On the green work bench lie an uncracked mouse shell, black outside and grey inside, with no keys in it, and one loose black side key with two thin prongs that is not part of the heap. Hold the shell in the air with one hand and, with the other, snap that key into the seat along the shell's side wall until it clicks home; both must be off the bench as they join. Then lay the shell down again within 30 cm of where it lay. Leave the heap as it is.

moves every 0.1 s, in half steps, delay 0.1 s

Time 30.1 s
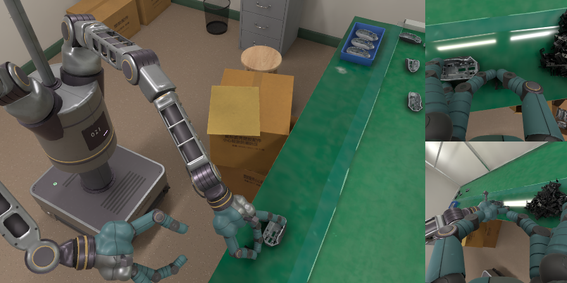C550 R470742357588540524493562422059t500455732i537664706m500542735r463664706e328645404 L530808383546582466439501420000t500515732i537360724m500489734r463356723e434692499

R505498504 L496446502i500510505
R507498505 L500430504496498502500i500509504
R508498507 L495420503495496507500
R508500507 L487420500490494516500
R510502506 L481430498485492523500
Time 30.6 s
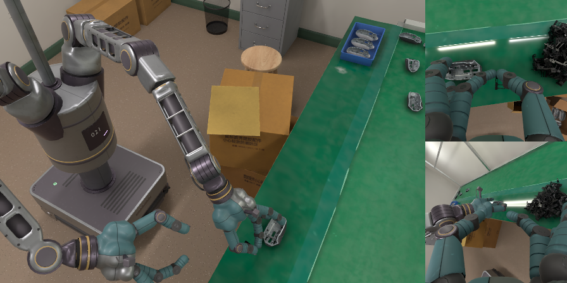C550 R471743357588540525493562422059t500455732i537664706m500542735r463664706e329646404 L529795382546582464440498420000t500515732i537375732m500489734r463363728e435683502

R510502506 L478444498483490527500
R512504505 L473458496480488531500e541512535
R512504505 L472462494481488532500e544524542
R513504507 L475462495481488532500e544528542
R514500506 L475460495478488532500e542522541
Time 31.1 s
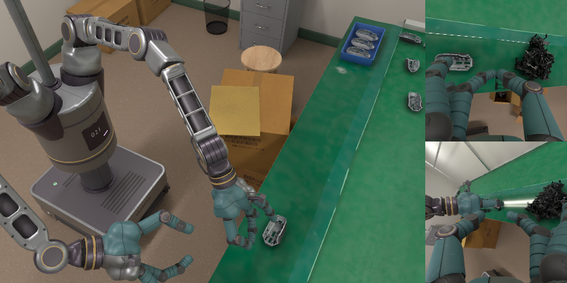C550 R474745358588540525493562422059t500455732i537664706m500542735r463664706e331647403 L523782380531584456452474416000t500515732i537376732m500489734r463363728e442678512

R514502506 L473460496478488532500e540526542
R514504506 L474464498478490532500e540530542
R514504506 L475464495478490532500e535530538
R513502507 L473462496478490532500e535530538
R511500508 L470462495478488532500e535534538
